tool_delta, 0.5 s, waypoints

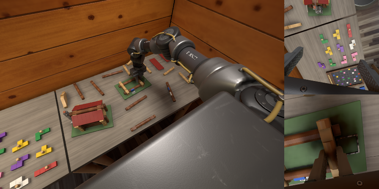R -28 659 604, -1 100 0, 82 0 57, 20. L -497 236 158, 0 100 0, 0 0 -100, 110. Base. Camera 1500, 0 82 57, 100 0 0

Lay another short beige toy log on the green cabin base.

R500500504500500500493 L500500500 B500500500
